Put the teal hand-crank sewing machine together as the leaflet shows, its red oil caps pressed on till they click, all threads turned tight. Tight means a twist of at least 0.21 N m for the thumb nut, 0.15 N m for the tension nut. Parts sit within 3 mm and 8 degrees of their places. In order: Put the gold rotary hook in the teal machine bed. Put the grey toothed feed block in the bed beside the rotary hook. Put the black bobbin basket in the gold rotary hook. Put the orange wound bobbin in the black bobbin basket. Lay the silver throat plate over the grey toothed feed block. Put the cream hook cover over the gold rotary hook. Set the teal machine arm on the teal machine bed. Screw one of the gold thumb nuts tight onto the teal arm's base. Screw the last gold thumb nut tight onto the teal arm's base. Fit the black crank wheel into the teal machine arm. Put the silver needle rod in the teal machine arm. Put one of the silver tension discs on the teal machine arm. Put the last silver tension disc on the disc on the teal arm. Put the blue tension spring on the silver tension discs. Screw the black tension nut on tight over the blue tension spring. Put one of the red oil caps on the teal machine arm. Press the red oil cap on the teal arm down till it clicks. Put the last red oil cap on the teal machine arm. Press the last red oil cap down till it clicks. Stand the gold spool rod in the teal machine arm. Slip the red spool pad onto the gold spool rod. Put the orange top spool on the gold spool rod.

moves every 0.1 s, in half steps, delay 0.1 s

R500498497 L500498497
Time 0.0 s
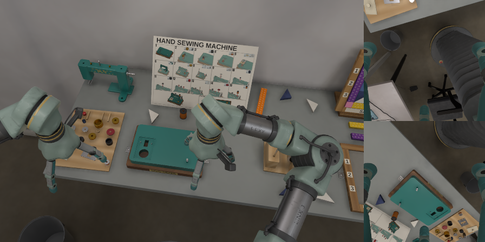C555 R517686349500600500401500488142t500418647i571541647m429541647e581650333 L426673342500600500599500512142t500582647i571459647m429459647e367632308

R500492497 L500492497
R500478497e499482501 L500478497e503482503
R500460497e499464501 L500460497e503464503
R500448497e499452501 L500448497e501452504
R500452497e499454501 L500452497e500454503
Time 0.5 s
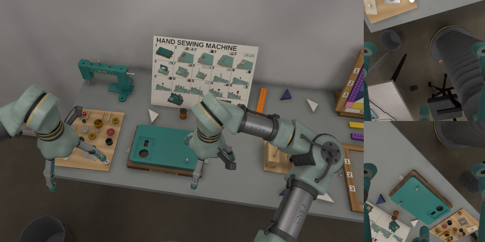C555 R517684349500600500401500488142t500418647i571541647m429541647e581647333 L426670342500600500599500512142t500582647i571459647m429459647e367630308

R500468497 L500468497
L500484497
hold
hold
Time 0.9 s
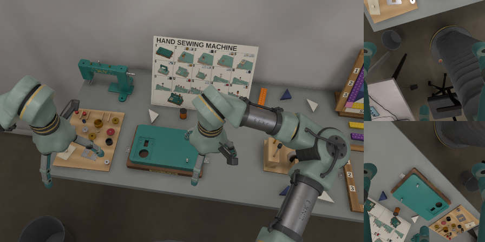C555 R517678349500600500401500488142t500418647i571541647m429541647e581641333 L426665342500600500599500512142t500582647i571459647m429459647e367624308

B502502497
B509509487
B521519470
B532529454
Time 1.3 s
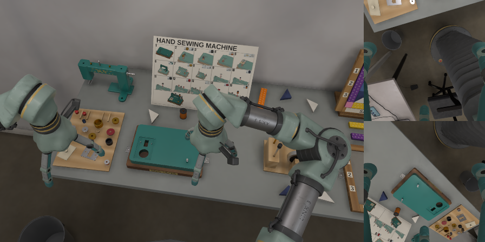C555 R518678349500600500401500489142t500418647i571541647m429541647e581641333 L427664343500600500599500510142t500582647i571459647m429459647e367624311

B541536442
B545539438
B544538440
B536532448
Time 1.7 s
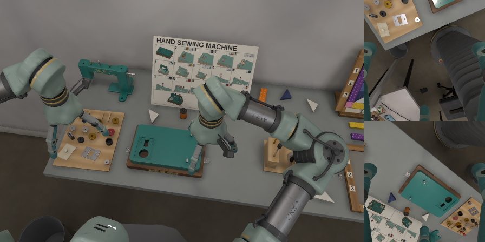C555 R517678358500600499400500507142t500418647i571541647m429541647e578641331 L426665368500600499600500494142t500582647i571459647m429459647e363624349

B526523462
B513512480
hold
hold
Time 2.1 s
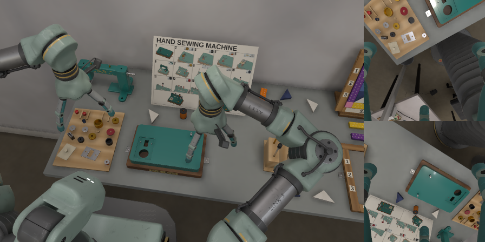C555 R518678363500600499401500516142t500418647i571541647m429541647e578641329 L429665381500600499599500484142t500582647i571459647m429459647e364623363

hold
hold
hold
hold
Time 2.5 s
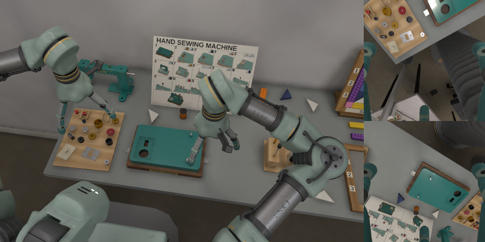C555 R520678360500600500401500516142t500418647i571541647m429541647e577641329 L430664378500600500599500484142t500582647i571459647m429459647e364623363

hold
hold
hold
hold
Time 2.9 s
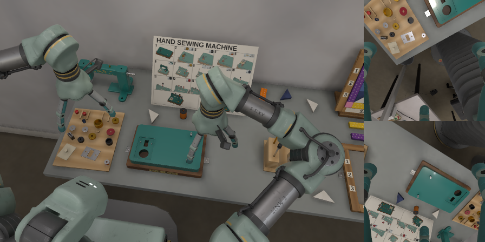C555 R519678362500600500401500516142t500418647i571541647m429541647e577641329 L430665380500600500599500484142t500582647i571459647m429459647e364623363

hold
hold
hold
hold
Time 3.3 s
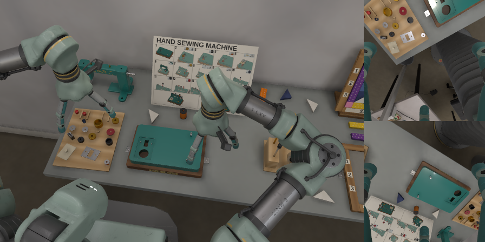C555 R519678361500600500401500516142t500418647i571541647m429541647e577641329 L430664379500600500599500484142t500582647i571459647m429459647e364623363

hold
hold
hold
hold
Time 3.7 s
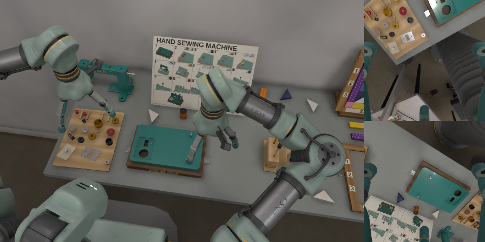C555 R519678361500600500401500516142t500418647i571541647m429541647e577641329 L430664379500600500599500484142t500582647i571459647m429459647e364623363

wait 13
R503492497500496500500t500506500i495497500m505497500 L497500503t500494500i495503500m505503500
R510488496500492500500t500512500i490494500m510494500 L496502507500498500500t500488500i489506500m511506500
R517486494500484500500i490494500m510494500 L493508516500496500500t500488500i490506500m510506500
R524486496500476500500t500509499i491495499m509495499 L491514520500492500500t500491500i491505500m509505500
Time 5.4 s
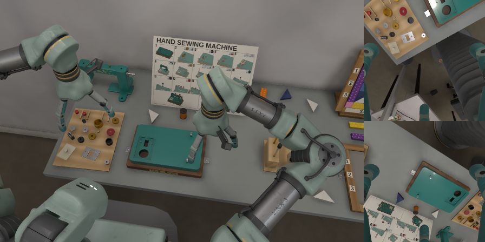C555 R520677361500600500401500514136t500424647i566538647m434538647e577641329 L430665380500600500599500484136t500576647i566462647m434462647e364624363

R531488494500466500500t500506500i491495500m509495500 L490524524500486500500t500494500i491506500m509506500
R538492493500458500500t500506500i490495500m510495500 L489534528500482500500t500495500i490506500m510506500
R542496492500452500500t500506500i490494500m510494500 L487546532500476500500t500495500i490506500m510506500
R545498492501448499500t500507500i490494500m510494500 L487556535500472500500t500494500i490505500m510505500
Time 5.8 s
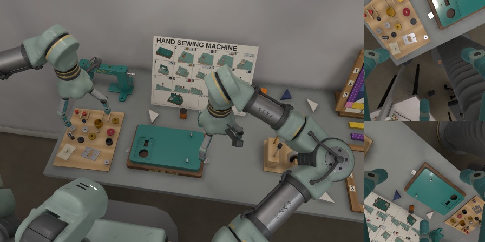C555 R524676361500600499400500499111t500434647i554531647m446531647e580639325 L428668384500600500600500490111t500566647i554469647m446469647e363626363

R547500493500448500500t500507500i490494500m510494500 L486562537500470500500t500493500i490505500m510505500
R547500493500448500500t500508500i490494500m510494500 L484566538503468500500t500492500i490506500m510506500
R547502493500448500500t500508500i490494500m510494500 L483566540503468500500t500491500i490506497m510506497
R545504492500448500500t500509500i490494500m510494500 L483566540503466500500t500491499i490506492m510506492
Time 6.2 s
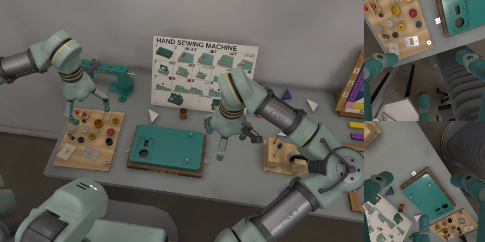C555 R531676360500600500404500471088t500443647i543525647m457525647e584638319 L427677390500600499600500506089t500558647i543475647m457475647e362632365

R544506493501448499500t500509500i495497500m505497500 L484568538500466500500t500491500i490506489m510506489
R545508492500448500500t500509500i495497500m505497500 L484568538500466500500t500491499i490506488m510506488
R544508493501448499500t500512500i496498500m504498500 L486570537500466500500t500488493i496502494m504502494
R544510493500448500500t500503500i495497499m505497499 L484568538500466500500t500488490i496502496m504502496
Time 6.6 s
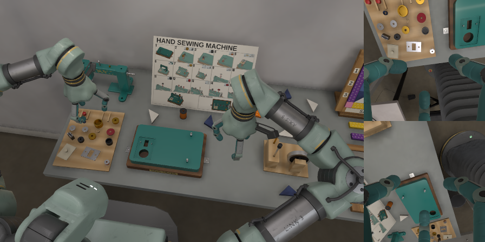C555 R539677359500600500416500445068t500453647i535520647m465520647e587637313 L424688396500600500597500524061t500547647i530483636m470483636e361640367

R544512493500448500500t500513497i482489494m518489494 L486568537500466500500t500488488
R544512493500450500500t500505500i499500500m501500500 L486568537500466500500t500490495i497502498m503502498
R538512493500454500500t500513497i488493496m512493496 L486570537501468499500t500491499i488507494m512507494
R533512493503460500500t500499501i508505502m492505502 L486570537503468500500t500502502i500501500m501500500
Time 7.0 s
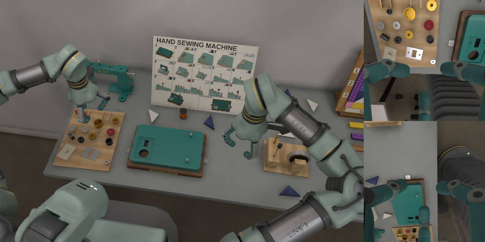C555 R546679359500600499435499424042t500465645i523513644m477513644e590638307 L422699403500600499591500541046t500532635i526485633m474485633e361647368

R525514494501470499500 L484570535503468500500t500501497i502499501m498499501
R518512496501480499500 L484568535501466501500t500502497
R510508496 L484570535500466500500t500499497
Ri502501501m498501501 L486570537500466500500
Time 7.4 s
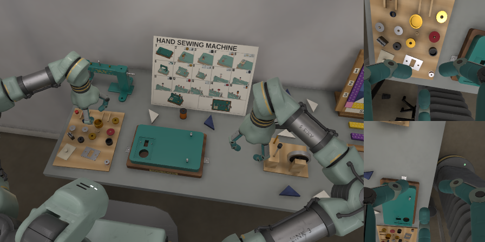C555 R551682358500600500450500414052t500465646i529517646m471517646e592639303 L420710409500600500582500557042t500531634i525486632m475486632e361654369

R500500497 L486570537500466500500
L487568535501466499500
L486568534501468499500
L486566534503468500500e518554504
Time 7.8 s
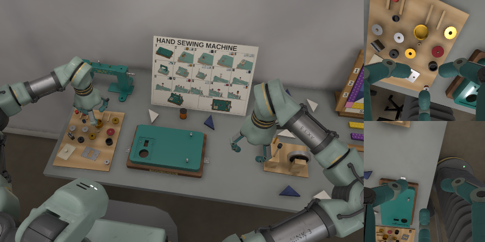C555 R551683358500600500451500413056t500464646i531518647m469518647e592640303 L418722415500600499570501571044t500530633i526485632m474485632e363661370

L486562531501472501500
L489556528501474501500
L490546524500480500500
L491538517500484500500
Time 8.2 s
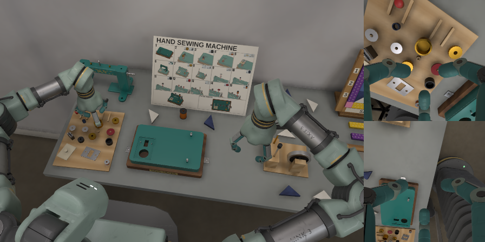C555 R551683358500600500451500413056t500464646i531518647m469518647e592640303 L416732420500600500558500581044t500530633i526485632m474485632e366669371

L493530513
L494522508501494499500
L496512507
hold
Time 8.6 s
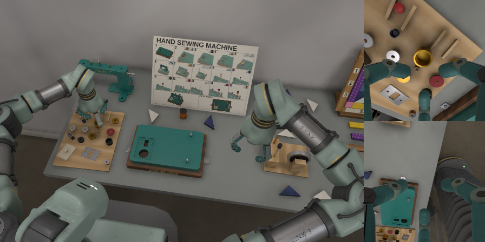C555 R551683358500600500451500413056t500464646i531518647m469518647e592640303 L415738423500600500552500585044t500530633i526485632m474485632e368672371

hold
hold
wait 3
R496496496 L497496494
hold
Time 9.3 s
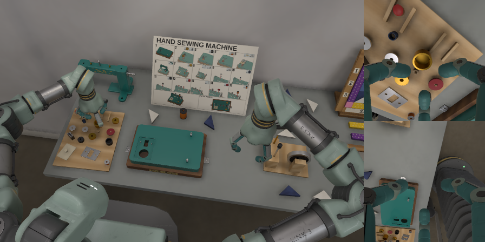C555 R551683358500600500451500413056t500464646i531518647m469518647e592640303 L415739424500600500551500586044t500530633i526485632m474485632e368673371

hold
hold
hold
Rt500504500i495497500m505497500 L496506501
L492518503
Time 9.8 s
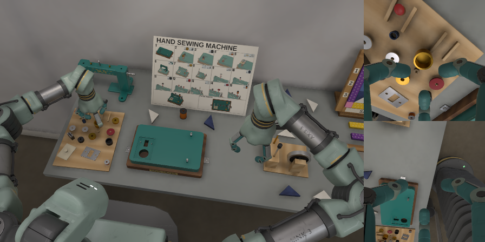C555 R551682358500600500451500413056t500464646i531518647m469518647e592640303 L415739423500600500551500586044t500530633i526485632m474485632e367673371

Rt500504500 L490536504500498503500
Ri499500500m501500500 L492548503
Rt500503499i495497498m505497498 L494548500
Rt500502500i498499500m502499500 L496540499
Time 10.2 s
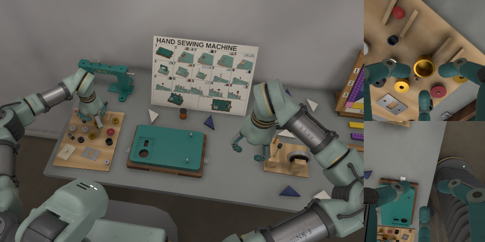C555 R551682358500600500451500413046t500469646i527516647m473516647e592640303 L414744424499600500551500586044t500530633i526485632m474485632e368675371

Rt500503500i495497499m505497499 L499528499
Rt500506498i492495497m508495497 L499522499
Rt500501500i499499500m501499500
Rt500499501i503502501m497502501
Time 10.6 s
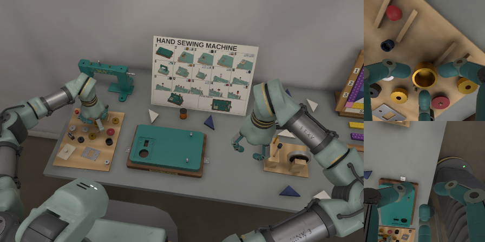C555 R551682358500600500451500413033t500474645i520512645m480512645e592640303 L414749425499600500551501586044t500530633i526485632m474485632e369678371

hold
Lt500494499i497502500m503502500
Lt500493499i491505500m508505500
Lt500494500i496502500m504502500
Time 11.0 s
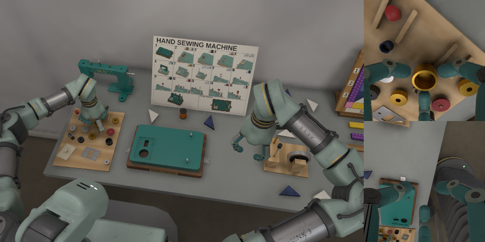C555 R551682358500600500451500413041t500471647i524514646m476514646e592640303 L414750425499600500551500586040t500528633i525486632m475486632e369679371

Lt500496500i496502500m504502500
Lt500501500i499501499
Lt500499498i495503497m505503497
Lt500496497i491505495m508505495
Lt500494497i490505495m509505495
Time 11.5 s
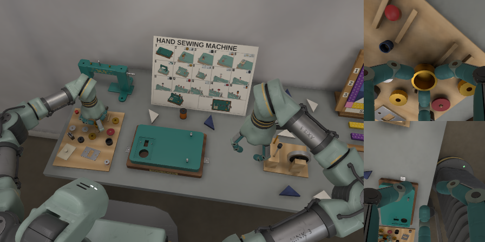C555 R551682358500600500451500413041t500471647i525514646m475515646e592640303 L414750425499600500551500586032t500525632i521488633m479488633e369679371

hold
Li492504496
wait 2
L500490497
L500484497
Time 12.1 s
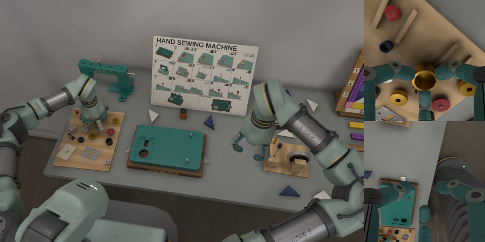C555 R551682358500600500451500413041t500471647i525514646m475515646e592640303 L414750425499600500551500586030t500524632i519489632m480489632e369679371

L506474492500498500500
L514470486
L535462470500492500500
L557458455500488500500
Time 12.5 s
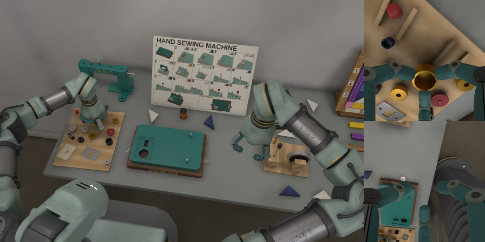C555 R551682358500600500451500413041t500471647i525514646m475515646e592640303 L414747424499600500550500587030t500524632i519489632m480489632e369678371

R500496497 L579452438500482500500
L595450425500478500500
L606452417500476500500
L612456411500474500500
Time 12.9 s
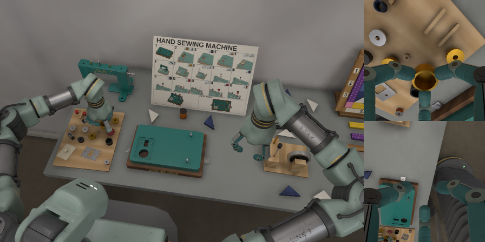C555 R551682358500600500451500413041t500471647i525515646m475515646e592639303 L427740414499600500542500591030t500524632i519489632m480489632e372675372

L615462411500474500500
L615466411499474499500t500495497i493505496m508504496e571514517
L615474411499474499500e578518516
L613482413499476499500
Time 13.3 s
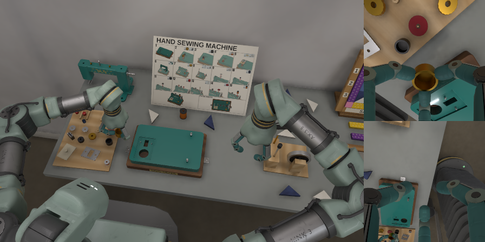C555 R551682358500600500451500413041t500471647i525515646m475515646e592639303 L443735403499600500530500595030t500524632i519489632m480489632e379675374

L603496420500478500500
L588506430500482500500
L562516449500486500500
L538518468
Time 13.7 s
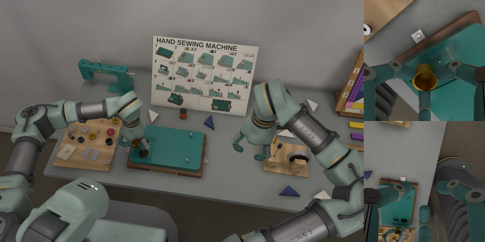C555 R551682358500600500451500413041t500471647i525515646m475515646e592639303 L460734390499600500518500598030t500524632i520489632m480489632e391678376

L518516482
hold
hold
hold
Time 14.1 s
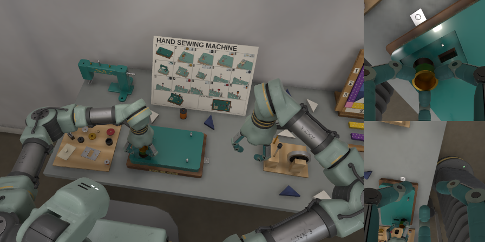C555 R551682358500600500451500413041t500471647i525515646m475515646e592639303 L465737386499600500515501599030t500524632i520489632m480489632e396681376

hold
L494504497
L493512496
L492520497
L494520497
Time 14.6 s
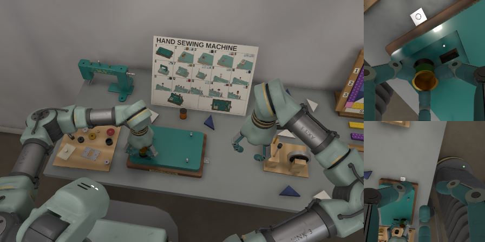C555 R551682358500600500451500413041t500471647i525515646m475515646e592639303 L465738386499600500515501599030t500524632i520489632m480489632e396681376

L496518499
L497514497
hold
hold
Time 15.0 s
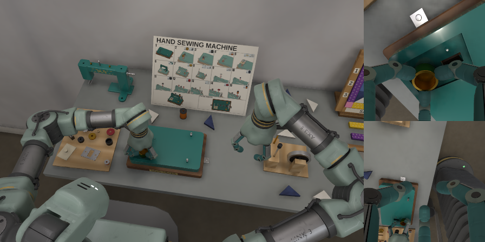C555 R551682358500600500451500413041t500471647i525515646m475515646e592639303 L464741386499600500515501599030t500524632i520489632m480489632e395684375

L499500499
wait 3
L497500497
L497502497
L497504497
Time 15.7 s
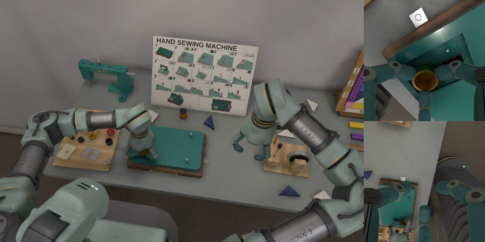C555 R551682358500600500451500413041t500471647i525515646m475515646e592639303 L464742386499600500515501599030t500524632i520489632m480489632e395684375

L497504497t500496498i495504497m505504497
Lt500499499i498501499m502501499
L499500499t500501500i501500500m499500500
Lt500502500i502499500m498499500
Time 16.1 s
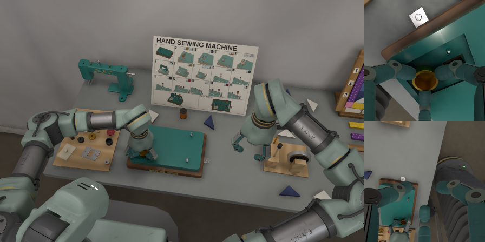C555 R551682358500600500451500413041t500471647i525515646m475515646e592639303 L464743386499600500515501599030t500525632i520489632m480489632e395685375

L499498499t500503500i503498500m497498500
Lt500503500
Li503498500m497498500
Li502498500
